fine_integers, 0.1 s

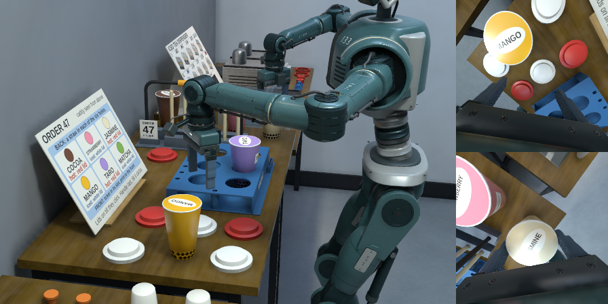R 349 -304 125, 0 -1 -100, -70 -71 1, 90. L 435 419 165, -1 1 -100, 58 -82 -1, 99. Base. Camera 136 1721 769, 16 -91 -38, -98 -18 1
34907,-30444,12460,28946,-11926,66,9022,43531,41887,16543,-29829,-9473,153,9900,0,0,0

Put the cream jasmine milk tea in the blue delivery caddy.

34924,-30425,12478,28950,-11926,77,8719,43537,41896,16538,-29829,-9474,156,9900,-6,-3,0
